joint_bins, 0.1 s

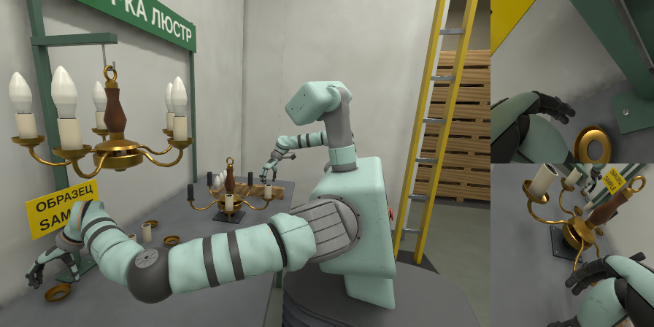R joints 75 110 -72 97 161 -70 -50, 462 -439 121, 0 0 -100, 50 87 0, 46, tips 13 10 105, 20 68 105, 5 68 106. L joints 72 55 -42 61 67 -90 86, 709 408 45, 0 0 -100, -77 -64 0, 74, tips 12 4 105, 20 -83 105, 5 -83 106. Torso joints 154. Base. Camera 38 679 498, 44 -87 -24, -89 -45 2

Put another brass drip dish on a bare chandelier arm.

128 128 128 128 128 128 128 146 128 128 128 128 128 128 128 128 128 125 128 128 128 126 131 128 235 128 128 128 128 128 128 128 128 128 128 128 128 128
